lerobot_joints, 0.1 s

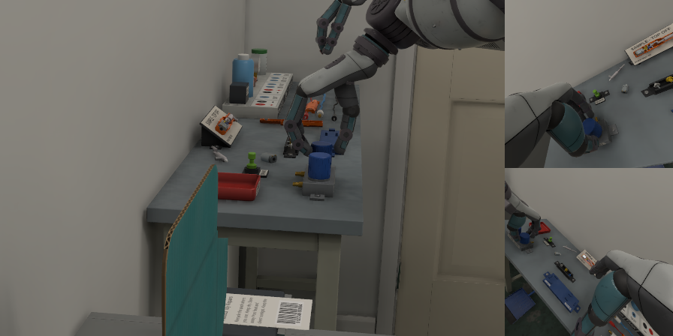R joints 113 69 -46 134 -105 98 -123, 593 -279 201, 0 0 -100, 100 0 0, 119, tips 21 -14 152, 30 130 154, 6 130 155. L joints 150 35 -112 114 68 -66 80, 750 33 70, -1 2 -100, -100 10 1, 40, tips 22 -27 153, 34 -88 155, 9 -88 154. Torso joints 283. Base. Camera 1140 1418 418, -18 -95 -27, -98 18 3
{"right_j1.pos": 112.6, "right_j2.pos": 68.9, "right_j3.pos": -45.7, "right_j4.pos": 133.6, "right_j5.pos": -104.6, "right_j6.pos": 98.0, "right_j7.pos": -123.0, "right_grip.pos": 100, "right_thumb_x.pos": 21.3, "right_thumb_y.pos": -13.6, "right_thumb_z.pos": 151.9, "right_index_x.pos": 30.0, "right_index_y.pos": 129.6, "right_index_z.pos": 153.6, "right_middle_x.pos": 5.7, "right_middle_y.pos": 130.3, "right_middle_z.pos": 154.5, "left_j1.pos": 149.8, "left_j2.pos": 35.4, "left_j3.pos": -111.8, "left_j4.pos": 113.8, "left_j5.pos": 67.7, "left_j6.pos": -66.1, "left_j7.pos": 79.6, "left_grip.pos": 33, "left_thumb_x.pos": 22.1, "left_thumb_y.pos": -27.4, "left_thumb_z.pos": 153.3, "left_index_x.pos": 34.1, "left_index_y.pos": -87.8, "left_index_z.pos": 155.1, "left_middle_x.pos": 9.1, "left_middle_y.pos": -87.5, "left_middle_z.pos": 154.4, "t1.pos": 283.3, "forward.pos": 0.0, "left.pos": 0.0, "turn_left.pos": 0.0}

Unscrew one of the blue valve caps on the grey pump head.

{"right_j1.pos": 112.5, "right_j2.pos": 69.0, "right_j3.pos": -45.7, "right_j4.pos": 133.6, "right_j5.pos": -104.6, "right_j6.pos": 97.9, "right_j7.pos": -123.1, "right_grip.pos": 100, "right_thumb_x.pos": 21.2, "right_thumb_y.pos": -13.5, "right_thumb_z.pos": 151.9, "right_index_x.pos": 30.0, "right_index_y.pos": 129.5, "right_index_z.pos": 153.6, "right_middle_x.pos": 5.7, "right_middle_y.pos": 130.2, "right_middle_z.pos": 154.5, "left_j1.pos": 149.6, "left_j2.pos": 39.3, "left_j3.pos": -112.2, "left_j4.pos": 112.5, "left_j5.pos": 73.9, "left_j6.pos": -52.6, "left_j7.pos": 55.3, "left_grip.pos": 33, "left_thumb_x.pos": 21.6, "left_thumb_y.pos": -28.5, "left_thumb_z.pos": 153.3, "left_index_x.pos": 34.3, "left_index_y.pos": -87.2, "left_index_z.pos": 155.1, "left_middle_x.pos": 9.1, "left_middle_y.pos": -87.8, "left_middle_z.pos": 154.4, "t1.pos": 283.5, "forward.pos": 0.0, "left.pos": 0.0, "turn_left.pos": 0.0}
